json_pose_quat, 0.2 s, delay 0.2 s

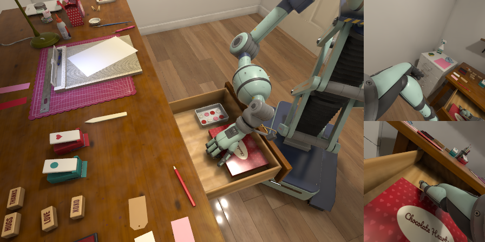R 556 -342 -3, 2 -2 -100, 71 -71 2, 0, tips 64 95 80, 22 75 103, 5 78 109, -13 73 104. L 474 89 388, 16 -74 -65, -95 -29 10, 96, tips 15 12 123, 21 -106 124, 4 -106 125, -13 -107 122. Camera 962 -291 687, -55 -30 -78, -45 89 -3
{"right": {"position": [0.556, -0.342, -0.003], "rotation": [0.012, 0.924, 0.382, 0.004], "gripper": 0.000, "thumb": [0.064, 0.095, 0.080], "index": [0.022, 0.075, 0.103], "middle": [0.005, 0.078, 0.109], "ring": [-0.013, 0.073, 0.104]}, "left": {"position": [0.474, 0.089, 0.388], "rotation": [0.283, 0.742, -0.523, 0.308], "gripper": 0.096, "thumb": [0.015, 0.012, 0.123], "index": [0.021, -0.106, 0.124], "middle": [0.004, -0.106, 0.125], "ring": [-0.013, -0.107, 0.122]}}

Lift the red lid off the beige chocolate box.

{"right": {"position": [0.552, -0.337, -0.002], "rotation": [0.013, 0.926, 0.377, 0.012], "thumb": [0.065, 0.096, 0.079], "index": [0.022, 0.073, 0.102], "middle": [0.005, 0.078, 0.108], "ring": [-0.013, 0.069, 0.102]}, "left": {"position": [0.473, 0.090, 0.389], "rotation": [0.283, 0.742, -0.523, 0.309]}}
